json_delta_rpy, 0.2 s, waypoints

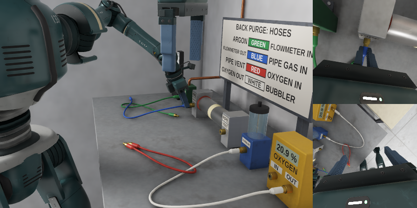R 481 -4 1202, 0 0 -100, 0 -100 0, 110. L 247 607 908, 28 25 -93, 65 -76 -1, 12. Base. Camera 680 -494 1288, -44 85 -31, 89 46 0

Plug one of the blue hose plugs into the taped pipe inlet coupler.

{"right": {"position": {"x": 2.1, "y": 1.9, "z": -1.7}, "rotation": {"roll": -0.1, "pitch": 0.1, "yaw": 0.0}}, "left": {"position": {"x": 1.2, "y": 0.9, "z": 0.8}, "rotation": {"roll": 1.2, "pitch": -1.7, "yaw": -0.1}, "grip": 0.00}, "base": {"forward": 0.3, "left": 0.3, "turn_left": 0.0}}
